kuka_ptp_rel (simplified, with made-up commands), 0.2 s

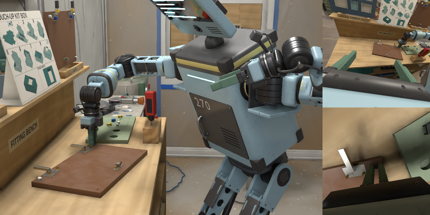R joints 106 71 -99 110 82 -76 89, 437 -384 32, -1 0 -100, -75 -66 0, 12. L joints 113 117 -58 135 144 -50 -33, 330 331 396, 61 -69 -39, -75 -66 -1, 110. Torso joints 428. Base. Camera 1011 1200 600, -48 -84 -24, -87 50 0

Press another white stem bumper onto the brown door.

R: PTP_REL {A1 0.07, A2 -0.01, A3 0.11, A4 -0.04, A5 0.18, A6 -0.28, A7 -0.03}
R: GRIP(22.4)
L: PTP_REL {A1 -0.05, A2 -0.04, A3 -0.03, A4 0.01, A5 -0.06, A6 0.05, A7 0.02}
